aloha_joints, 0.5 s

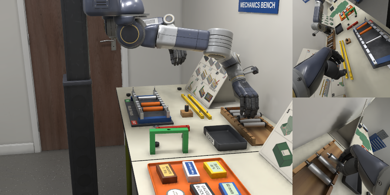R joints 20 82 -110 67 60 -102 136, 546 -239 75, -2 -14 -99, 9 -99 13, 14, tips 16 32 124, 20 62 125, 4 60 126, -12 57 121, -28 56 110. L joints 79 82 -83 94 118 -84 -70, 401 301 204, 0 0 -100, -9 100 0, 26, tips 15 -26 125, 21 -67 126, 4 -67 125, -13 -68 122, -27 -69 109. Torso joints 612. Base. Camera -125 -1363 511, 21 94 -28, 98 -22 -2
[1.376, 1.438, -1.449, 1.634, 2.055, -1.475, -1.227, 0.27, 0.015, -0.026, 0.125, 0.021, -0.067, 0.126, 0.004, -0.067, 0.125, -0.013, -0.068, 0.122, -0.027, -0.069, 0.109, 0.341, 1.425, -1.913, 1.177, 1.038, -1.785, 2.376, 0.15, 0.016, 0.032, 0.124, 0.020, 0.062, 0.125, 0.004, 0.060, 0.126, -0.012, 0.057, 0.121, -0.028, 0.056, 0.110, 0.612, 0.000, 0.000, 0.000]

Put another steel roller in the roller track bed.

[1.375, 1.438, -1.449, 1.633, 2.055, -1.475, -1.227, 0.27, 0.015, -0.026, 0.125, 0.021, -0.067, 0.126, 0.004, -0.067, 0.125, -0.013, -0.068, 0.122, -0.027, -0.069, 0.109, 0.362, 1.477, -1.954, 1.506, 0.994, -1.724, 2.327, 0.00, 0.017, 0.050, 0.118, 0.020, 0.054, 0.122, 0.005, 0.053, 0.123, -0.012, 0.056, 0.121, -0.028, 0.056, 0.110, 0.612, 0.000, 0.000, 0.000]
